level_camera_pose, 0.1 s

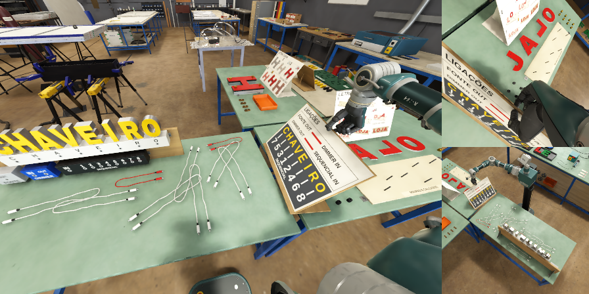R 428 385 452, -51 85 -10, 84 52 16, 0, tips 18 36 107, 19 51 108, 6 45 63, -10 43 56, -22 42 51. Base. Head -11 46. Camera 667, 0 72 70, 100 0 0
R607596363449585490584552516000t500500500i500500500m500500500r500500500l500500500 B500500500 E500500

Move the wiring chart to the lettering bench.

R607597363449585490584552515000t500511494i502489491r500500501l501499501
